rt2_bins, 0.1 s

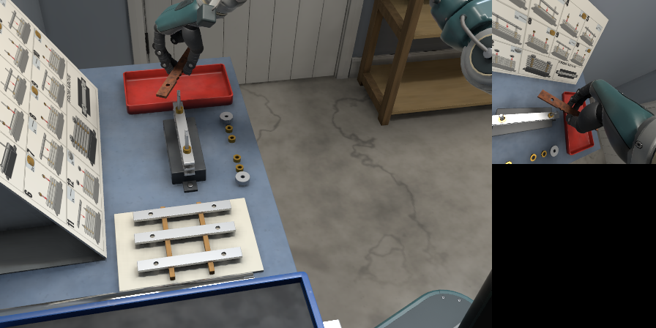R 413 -542 147, 0 0 -100, 59 -81 0, 13, tips 15 32 124, 23 60 126, 6 60 125, -10 43 56, -22 42 51. Camera 825 211 782, -42 -56 -72, -82 57 5

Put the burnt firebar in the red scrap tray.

0 123 118 127 128 129 101 254 128 128 128 128 128 128 128 128 128 128 128 128 128 128 128
